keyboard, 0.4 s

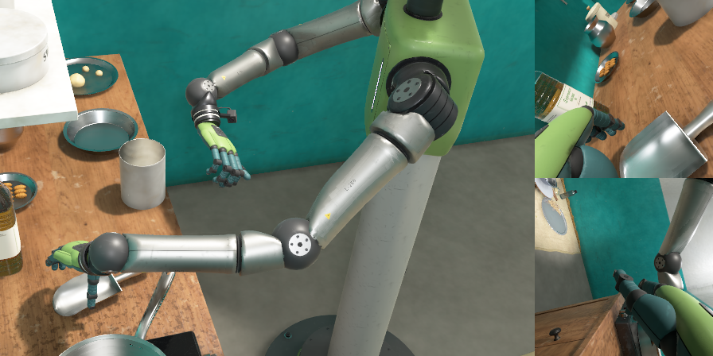R -25 1055 1237, -21 76 -61, 71 -31 -63, 0, tips 65 96 80, 23 80 105, 5 84 111, -13 78 106, -31 69 92. L -275 1120 981, -20 98 -3, 57 9 -81, 96, tips 15 10 124, 21 -102 125, 4 -103 125, -13 -104 122, -28 -102 103. Camera 1179, 6 64 77, 100 -9 0

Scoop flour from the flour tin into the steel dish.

L> d2 f22 q1 x1
